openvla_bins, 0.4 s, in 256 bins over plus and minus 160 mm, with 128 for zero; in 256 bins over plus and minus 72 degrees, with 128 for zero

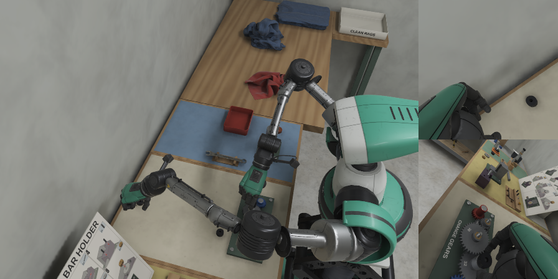R 155 219 1318, -4 71 70, -47 61 -64, 18, tips 15 24 124, 15 69 126, 6 44 72, -10 39 65, -21 39 57. L -241 220 1254, -5 72 70, 97 21 -15, 22, tips 15 -21 124, 15 -73 125, 6 -43 74, -10 -41 65, -21 -39 59. Base. Camera 1142, 4 -72 -70

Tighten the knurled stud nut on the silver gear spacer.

127 128 128 131 81 82 46 128 128 128 128 128 128 128 128 129 128 129 128 127 128 129 128 128 128 128 128 128 59 128 128 128 128 128 128 128 128 128 128 128 128 128 128 128 128 128 128
